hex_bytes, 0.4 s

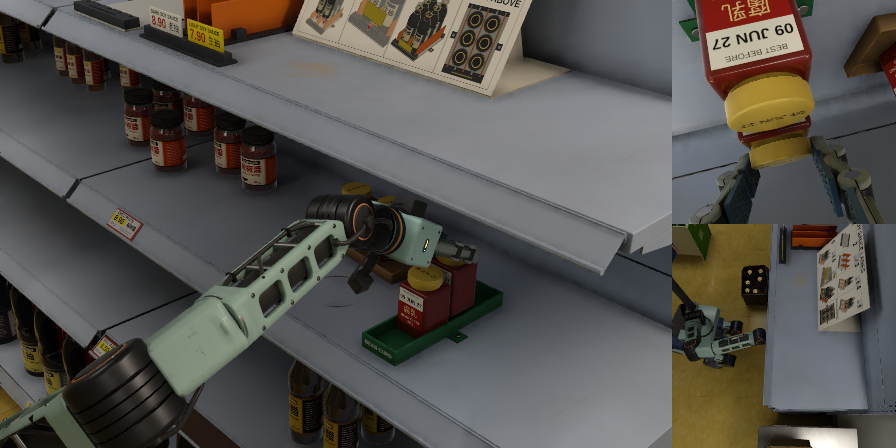R 176 627 1147, 59 48 65, -74 0 67, 49. Camera 755, 0 46 89, 100 -1 0

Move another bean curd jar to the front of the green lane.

7A268281B8027FD7F6B50
